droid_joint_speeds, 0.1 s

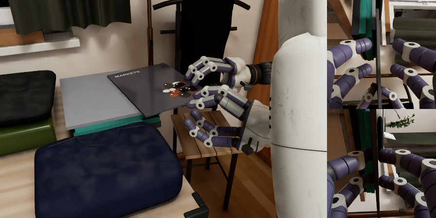R joints 56 -11 -90 48 -12 50 66, 545 475 818, -33 94 4, 1 -4 100, 4, tips 29 -25 235, 29 4 223, -29 4 224, -29 -25 236. L joints -32 -1 -24 124 -107 -85 -93, 356 470 811, 41 91 7, -3 -6 100, 39, tips 29 33 234, 29 -32 235, -29 -33 234, -29 32 235. Torso joints 621. Camera -339 551 1238, 85 2 -52, 3 -100 0

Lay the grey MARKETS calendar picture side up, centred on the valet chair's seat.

[0.11, -0.03, -0.01, -0.38, -0.02, 0.55, 0.03, 1.00, 0.000, 0.000, 0.000, 0.000, 0.000, 0.000, 0.000, 0.000, 0.000, 0.000, 0.000, 0.000, 0.32, -0.28, 0.21, -0.03, 0.21, -0.02, -0.34, 0.80, 0.000, 0.000, 0.000, 0.000, 0.000, 0.000, 0.000, 0.000, 0.000, 0.000, 0.000, 0.000, 0.000]
